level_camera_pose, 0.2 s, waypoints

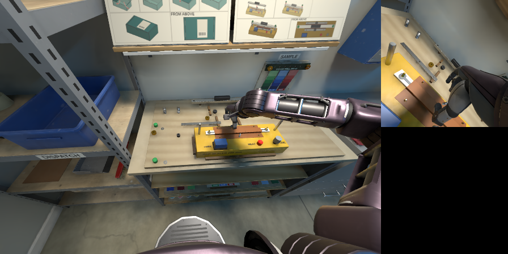R 171 407 386, 6 100 0, -14 1 99, 33, tips 13 8 94, 13 71 95, 5 36 63, -8 34 56, -18 32 50. Base. Camera 544, 0 75 66, 100 0 0
R543602346506600500486501599033t500500500i500500500m500500500r500500500l500500500 B500500500

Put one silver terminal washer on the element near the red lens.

R529599349506600500482501598020t500510496i501490496
